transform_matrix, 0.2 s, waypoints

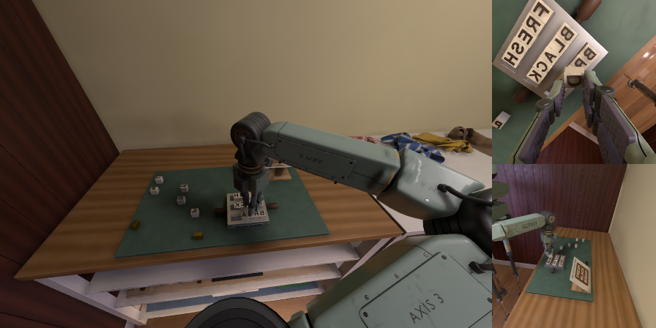R 555 -59 106, 0 0 -100, -77 -64 0, 23. Base. Camera 241 -10 514, 78 -9 -62, -11 -99 0
matrix: 0.639 -0.769 0.001 0.555 -0.769 -0.639 -0.004 -0.059 0.004 0.002 -1.000 0.106; gripper: 0.023
base: 0.000 0.000 0.000

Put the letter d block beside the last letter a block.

matrix: 0.296 -0.955 0.002 0.558 -0.955 -0.296 0.004 -0.029 -0.003 -0.003 -1.000 0.101; gripper: 0.000
